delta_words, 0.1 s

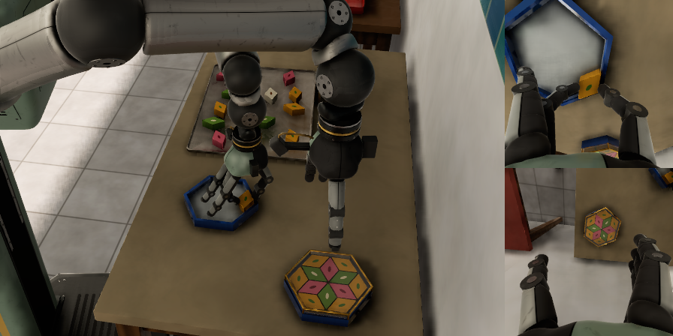R 123 649 664, 0 100 0, -3 0 100, 126, tips 0 -75 145, 23 74 147, 0 74 147, -23 74 147. L -10 900 949, -1 100 0, 94 1 35, 27, tips 0 23 145, 23 -87 141, 0 -22 147, -23 -87 141. Base. Camera 1741, 0 65 76, 100 0 0

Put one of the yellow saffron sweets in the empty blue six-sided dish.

R right 0 L down 1 open 1t500501500i500499500m500499500r500499500
